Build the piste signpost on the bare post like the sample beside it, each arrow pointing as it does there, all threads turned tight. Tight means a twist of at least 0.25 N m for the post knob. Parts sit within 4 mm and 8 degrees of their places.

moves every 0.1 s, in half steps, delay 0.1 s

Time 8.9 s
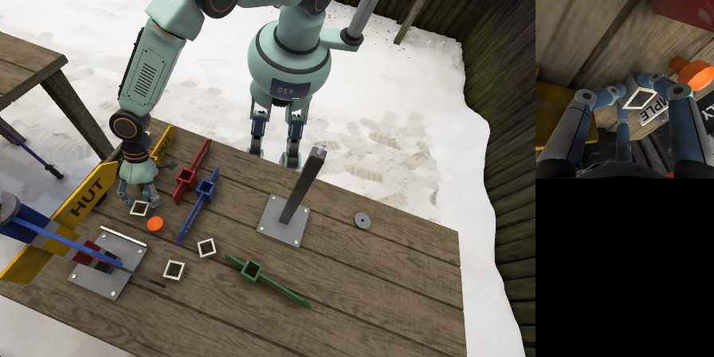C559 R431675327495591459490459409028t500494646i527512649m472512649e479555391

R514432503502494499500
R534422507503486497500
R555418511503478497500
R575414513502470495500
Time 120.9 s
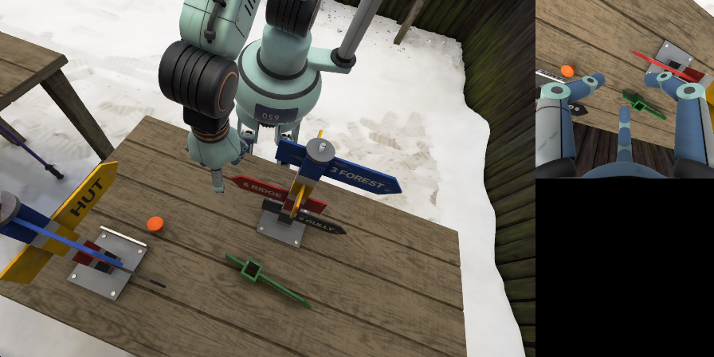C559 R488617320504599512592501460059t500462647i532519647m467519647e513496375

R429616461499506503500
R421606464496506502500
R402590468491508504500
R387566475487510506500
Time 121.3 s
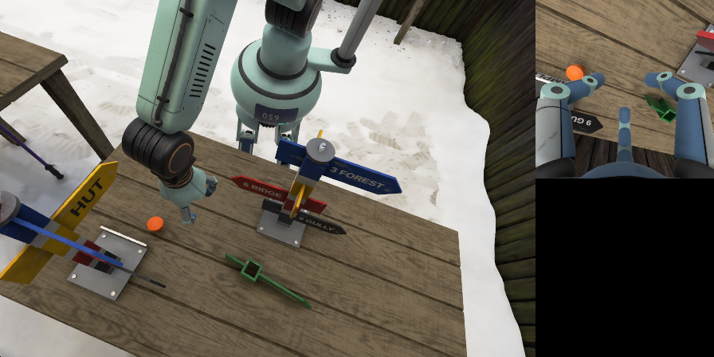C559 R471640312505599511590501456060t500462647i533519647m467519647e500514358

R384544482485508506500
R389536489486508508500
R424534496490506507500
R458534498493502505500
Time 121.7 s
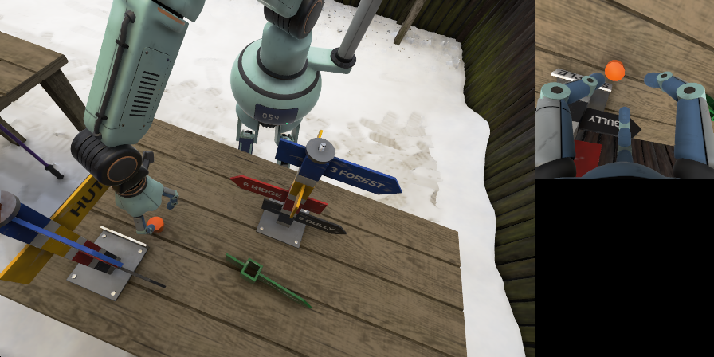C559 R447650308501600502586500450060t500462647i533519647m467519647e486526355

R484520498
hold
hold
hold
R501508502t500503499i497498499m503498499
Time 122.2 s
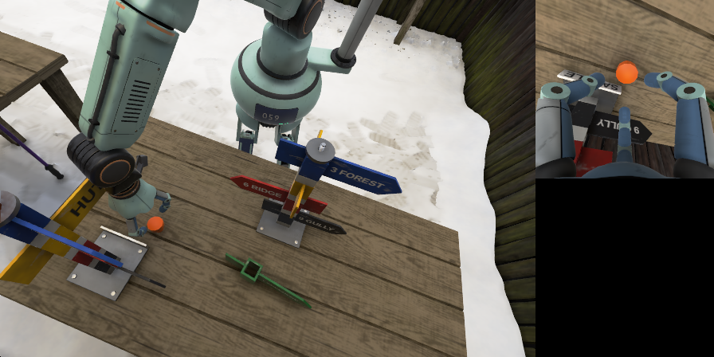C559 R444654308500600500586500450060t500462647i533519647m467519647e483529355

R501518502t500508498i491495497m510495497
R503532501t500503499i496498499m504498499
R504544500t500499501i502501501m499501501
R504552500
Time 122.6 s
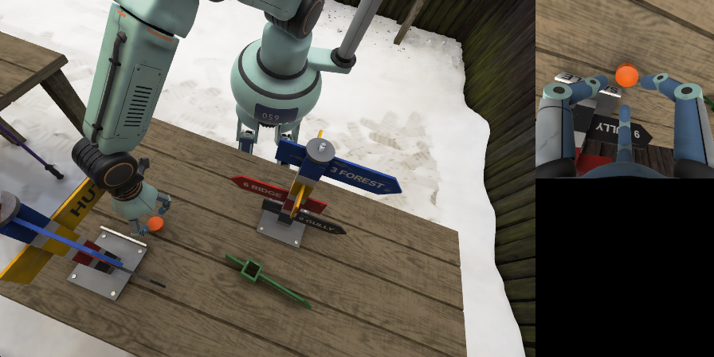C559 R444658308500600500586500450047t500467645i527515645m473516645e482532354

R503552501t500498501m497502501
R503540501
R500526500
R500512500
